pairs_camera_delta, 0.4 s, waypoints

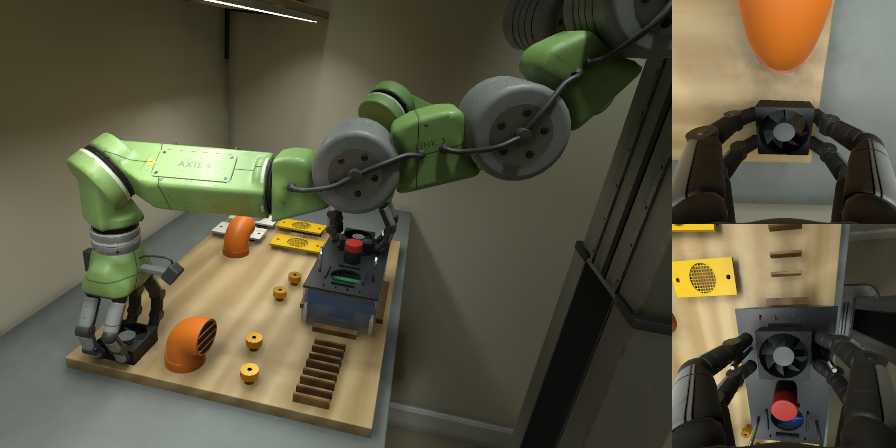R 44 25 875, -16 86 49, 96 25 -11, 68, tips 18 -42 146, 18 42 147, -18 43 146, -18 -42 147. L -306 165 655, -10 91 39, -20 37 -91, 55, tips 18 36 146, 18 -35 146, -18 -35 146, -18 35 146. Base. Camera 473, 10 -92 -39

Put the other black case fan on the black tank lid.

R: position x=+2 y=-34 z=-12 rotation rx=-0.1 ry=+0.1 rz=-0.3 grip=+1 thumb thumb_x=+0 thumb_y=-1 thumb_z=+0 index index_x=+0 index_y=+1 index_z=+0 middle middle_x=+0 middle_y=+0 middle_z=+0 ring ring_x=+0 ring_y=+0 ring_z=+0 | L: position x=+6 y=-22 z=-8 rotation rx=-0.4 ry=-0.5 rz=-0.1 grip=-15 thumb thumb_x=+0 thumb_y=-13 thumb_z=-3 index index_x=+0 index_y=+19 index_z=-4 middle middle_x=+0 middle_y=+19 middle_z=-4 ring ring_x=+0 ring_y=-19 ring_z=-5 | base forward=+0 left=+0 turn_left=+0.0
